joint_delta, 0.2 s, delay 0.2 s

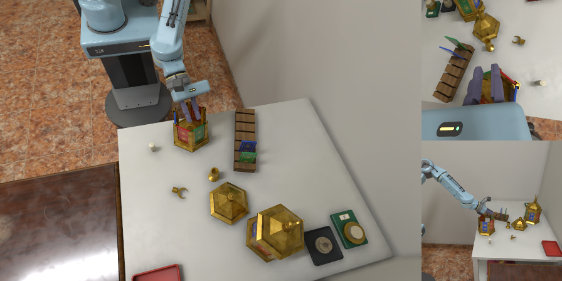R joints -64 59 -60 108 -27 -37 -92, 666 237 163, 81 16 -56, 19 -98 1, 16. Torso joints 515. Camera 1030 180 707, -45 15 -88, 24 97 5

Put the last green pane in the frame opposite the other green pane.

R589508562389432382498500
